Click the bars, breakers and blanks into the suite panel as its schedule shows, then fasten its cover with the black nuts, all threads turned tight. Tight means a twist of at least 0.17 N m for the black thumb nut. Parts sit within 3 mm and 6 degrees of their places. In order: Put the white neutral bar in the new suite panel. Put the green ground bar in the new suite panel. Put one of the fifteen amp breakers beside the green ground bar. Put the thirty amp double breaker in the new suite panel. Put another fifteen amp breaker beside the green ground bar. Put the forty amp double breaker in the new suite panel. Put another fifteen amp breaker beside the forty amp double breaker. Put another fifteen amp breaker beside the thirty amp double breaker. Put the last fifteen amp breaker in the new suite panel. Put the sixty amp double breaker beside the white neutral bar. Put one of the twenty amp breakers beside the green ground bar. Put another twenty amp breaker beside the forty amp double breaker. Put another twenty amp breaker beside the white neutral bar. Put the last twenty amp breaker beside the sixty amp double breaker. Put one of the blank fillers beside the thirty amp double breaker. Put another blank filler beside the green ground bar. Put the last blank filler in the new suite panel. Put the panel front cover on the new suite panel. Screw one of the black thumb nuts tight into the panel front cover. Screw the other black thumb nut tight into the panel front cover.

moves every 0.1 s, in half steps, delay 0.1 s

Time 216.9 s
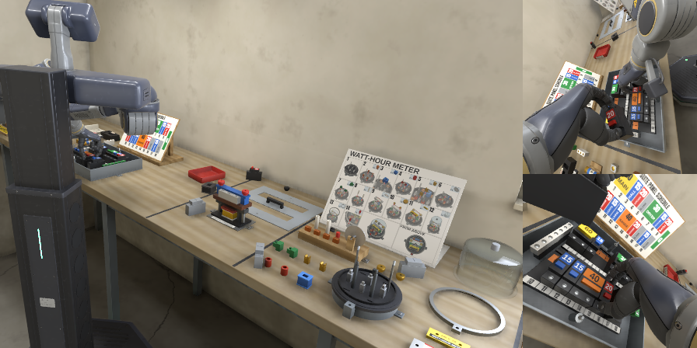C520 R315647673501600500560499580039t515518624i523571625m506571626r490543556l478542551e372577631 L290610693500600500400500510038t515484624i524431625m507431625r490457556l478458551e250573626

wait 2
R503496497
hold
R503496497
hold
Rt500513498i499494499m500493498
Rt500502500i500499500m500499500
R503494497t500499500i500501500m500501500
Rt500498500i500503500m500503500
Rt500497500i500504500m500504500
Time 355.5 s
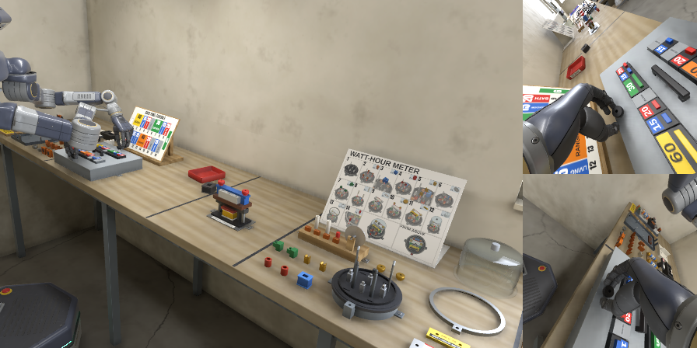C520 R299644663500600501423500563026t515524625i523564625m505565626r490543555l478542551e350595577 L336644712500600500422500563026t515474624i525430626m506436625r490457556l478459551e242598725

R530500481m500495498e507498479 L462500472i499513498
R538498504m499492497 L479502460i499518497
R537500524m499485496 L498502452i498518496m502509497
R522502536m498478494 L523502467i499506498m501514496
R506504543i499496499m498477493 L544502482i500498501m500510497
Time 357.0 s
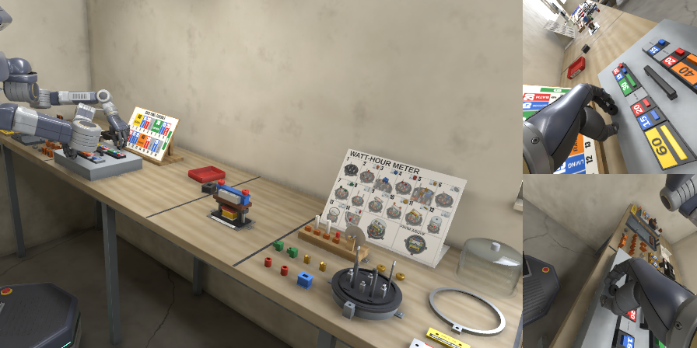C520 R300644659499600500422500563028t517528624i523566625m507575627r490542561l478540555e352596574 L332644711501600501421500562033t514473624i525423626m504425627r490460563l478460557e236598724

R519504538m498484496e492490531 L525502467i499505499m501512498
R502504542m498483496r500499501 L546502483i500499500l500501501
R481502532t499500500i498495499m499490497 L544502505i500496501m501501500r500500501
R461500515m500500501r500499501 L531498522m500498500
R458498494m501504501r500500502l501500501 L509498537t492492498e509492504
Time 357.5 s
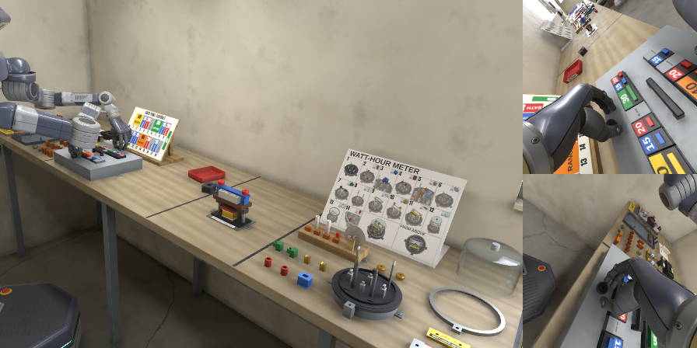C520 R301644668500600499422500563024t516526624i524567625m506562624r490541563l478540557e349595582 L338644705499600500422499562031t522481626i524434625m506435625r490460564l478461558e243598725

R464498472m501505502 L490498541t490487498l501500501
R482500458t507510500i500500501 L468498529t494488498
R500498452t510513499l500499500e514500462 L453496513t500498500r500500501
R524498463t506510499 L453496490t501501500
R540498481t501502500l500500501 L462500470i500509498
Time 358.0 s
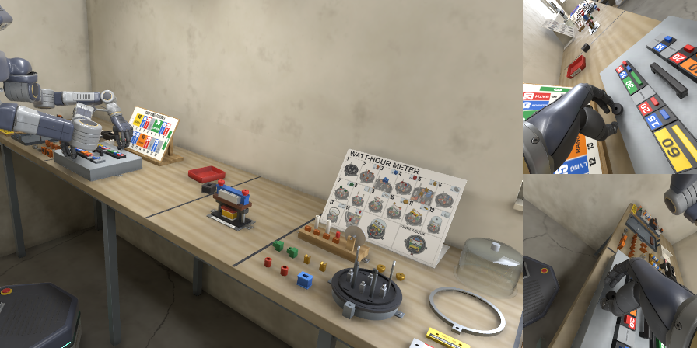C520 R297644662500600500423500563026t515526625i523567626m507567625r490541565l479540558e351595577 L335644713501600501422500562027t513471624i523424627m506433625r490460565l479461559e240598724

R540500504t498498500l500500501 L481502460t501502500i500516497m501501500
R535502523m498491497 L500502452i499516497m502508499
R517504537m497484496 L525502467i500505499m501511498
R501504544i499497499m498483496 L544502482i500498500m500507498e546492514
R481502532m499490497e488490538 L544502505i500496501m500501499
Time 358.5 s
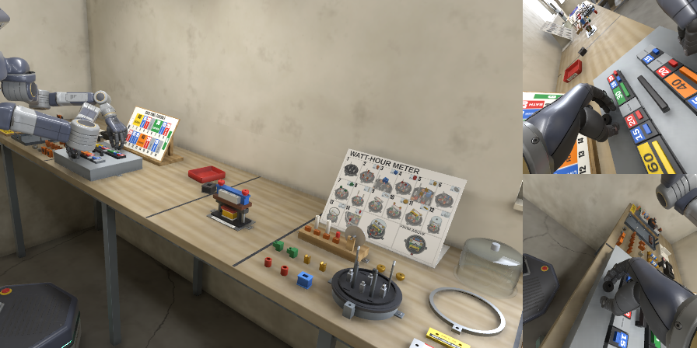C520 R302644664500600500422500562030t515527624i525572627m506571626r490541565l478539559e350596578 L333644705500600501422500562023t515474624i524437624m506433626r490460566l479461559e239599724

R461500515m500500501e491490529 L531498522m500498500
R457498491m501504501r500499501e498496510 L509496537t492493500
R464500472e504500491 L491498543t490488499
R482500458t508510500m500503501 L468498529t493488498
R500498452t510513500 L454496511t499497499
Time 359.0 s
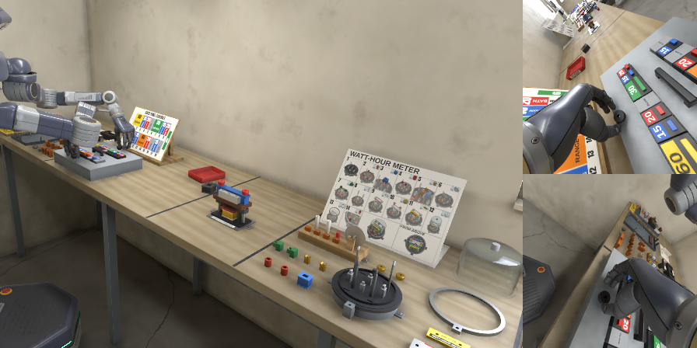C520 R297644666501600499423501563035t508517624i524567625m506566625r490540566l478539559e349594582 L339645711499600501422499562027t515475625i524433625m506433625r490460566l479461559e244598725

R524498463t507511499 L453496488t501501500
R540500481t501502500 L462500472i500509499
R540500504t498498500 L481502462i499515498
R535502523m499490497 L501504457i499514497m501510498e513494505
R517504537m498484496 L527502468i500504499m501512498
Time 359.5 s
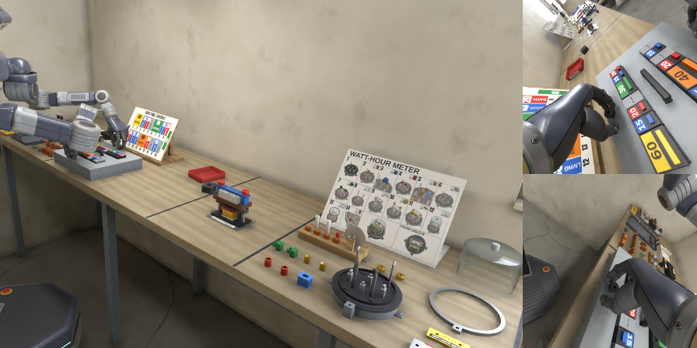C520 R302644660499600500422499562030t517528624i524567625m508580628r490540566l478539559e351596574 L331644708501600501422500562030t515473624i524432626m505423627r490460566l479461559e236600723

R501504544m499483495e487490544 L544500482i500498500m501508498
R481502532i498495499m500489497e488488538 L545502503i500496501m501501500
R461498515m500500501e491492529 L531500522m500498501
R457498491m500504502 L509498537t492492499
R464500472i500501500m500505501 L491498543t490488498
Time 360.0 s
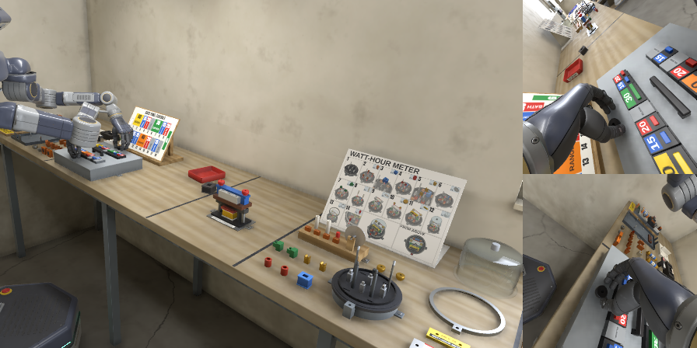C520 R299644669500600499423501563027t513522625i523567625m506562624r490540566l478539559e349594583 L339644706498600500422498562035t524484625i524433625m507434625r490460566l479461559e244598726

R482500458t508510499m500503500 L468498529t493488498m500499500
R500498452t510513499 L454496511t499498500
R523498465t506510499 L453496488t501501500
R540498481t501501500e509498471 L462500472t502503501i500509499e473498493
R540500504t498498500m500498500 L481502460i499515498
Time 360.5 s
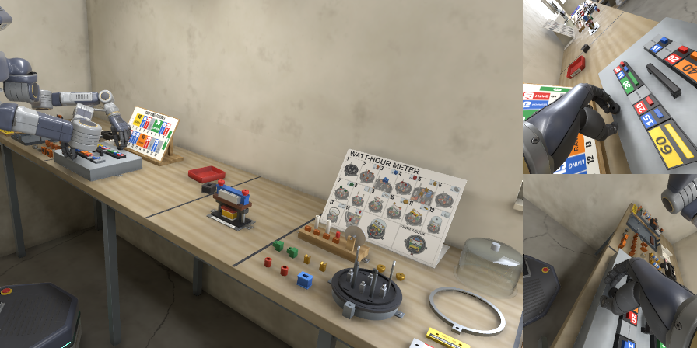C520 R299644660500600500422500563025t517529624i523568625m506569625r490540566l478539559e351595575 L333644712501600501422500562031t514472624i524421627m506431626r490460566l479461559e238600723

R535502523m499491498 L501502457i499514498m501510497
R519502538m498484497 L527502468i500504500m501512497
R501502544i499497499m499483496 L546502483i500498501m500507498
R479502532i498494499 L544502505m500501500
R459500514m500501500 L529498524m500498501
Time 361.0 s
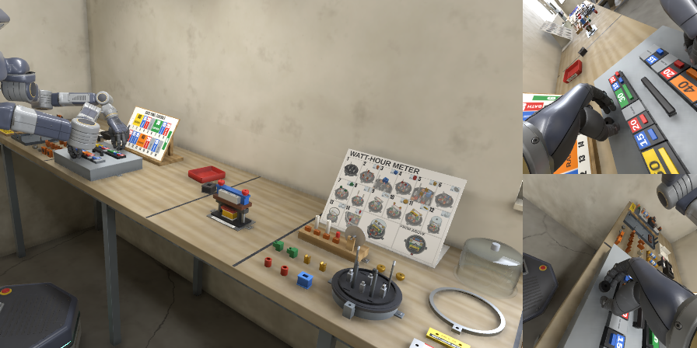C520 R303644667500600499422500563026t515527624i524570626m506565625r490540566l478539559e350595580 L336645704499600501422499562025t516476625i524435625m507435624r490460566l479461559e241599724

R457498491i500499500m500504501e498492510 L509498537t492492499e509492504
R464498472 L492498541t489488498
R482500458t508510500i501501500m500502501 L468498529t493488498
R500500452t510513500 L451496512t499498499
R524498463t507511499 L453496490t501501500
